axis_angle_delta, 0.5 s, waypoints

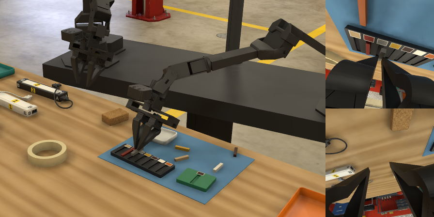R 426 -256 120, 41 -8 -91, 23 97 1, 40. L 559 -4 40, 58 -16 -80, 24 97 -3, 7. Camera 1523 501 657, -82 -37 -43, -43 90 3

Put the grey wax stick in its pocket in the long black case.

right rotation: -0.69 0.61 0.39 0.1; gripper: 4.0
left position: 0.3 -0.6 -1.1; rotation: -0.94 -0.23 -0.24 1.2; gripper: 0.2
